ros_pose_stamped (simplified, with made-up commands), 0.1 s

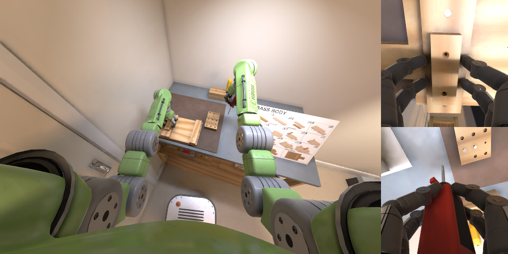R 687 -198 229, 23 -8 -97, 45 89 3, 10, tips 20 -10 143, 18 16 145, -18 25 146, -18 -21 145. L 600 205 62, 0 0 -100, -18 -98 0, 46, tips 18 30 146, 18 -32 146, -18 -32 147, -18 32 146. Base. Camera 106 7 793, 55 5 -84, 10 -100 0
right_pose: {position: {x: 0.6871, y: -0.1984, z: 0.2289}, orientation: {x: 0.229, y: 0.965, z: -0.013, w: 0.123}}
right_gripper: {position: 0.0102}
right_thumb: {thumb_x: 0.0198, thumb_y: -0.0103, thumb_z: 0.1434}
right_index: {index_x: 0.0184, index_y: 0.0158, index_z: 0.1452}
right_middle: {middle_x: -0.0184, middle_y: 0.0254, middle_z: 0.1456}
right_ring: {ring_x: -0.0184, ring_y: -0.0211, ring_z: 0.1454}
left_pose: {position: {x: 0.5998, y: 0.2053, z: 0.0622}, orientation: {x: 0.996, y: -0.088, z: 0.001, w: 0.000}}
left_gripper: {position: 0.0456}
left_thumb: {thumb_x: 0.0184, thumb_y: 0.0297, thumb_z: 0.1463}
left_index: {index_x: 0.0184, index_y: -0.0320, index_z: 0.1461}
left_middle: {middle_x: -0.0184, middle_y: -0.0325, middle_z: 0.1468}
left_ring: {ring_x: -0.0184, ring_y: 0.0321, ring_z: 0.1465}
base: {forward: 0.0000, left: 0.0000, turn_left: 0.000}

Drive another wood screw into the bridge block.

right_pose: {position: {x: 0.6869, y: -0.1984, z: 0.2301}, orientation: {x: 0.229, y: 0.965, z: -0.013, w: 0.123}}
right_gripper: {position: 0.0000}
right_thumb: {thumb_x: 0.0171, thumb_y: 0.0129, thumb_z: 0.1303}
right_index: {index_x: 0.0194, index_y: -0.0252, index_z: 0.1182}
right_middle: {middle_x: -0.0174, middle_y: -0.0186, middle_z: 0.1226}
right_ring: {ring_x: -0.0174, ring_y: 0.0220, ring_z: 0.1204}
left_pose: {position: {x: 0.5994, y: 0.2052, z: 0.0762}, orientation: {x: 0.996, y: -0.088, z: 0.002, w: 0.000}}
left_gripper: {position: 0.0441}
left_thumb: {thumb_x: 0.0184, thumb_y: 0.0296, thumb_z: 0.1464}
left_index: {index_x: 0.0184, index_y: -0.0300, index_z: 0.1461}
left_middle: {middle_x: -0.0184, middle_y: -0.0305, middle_z: 0.1466}
left_ring: {ring_x: -0.0184, ring_y: 0.0321, ring_z: 0.1475}
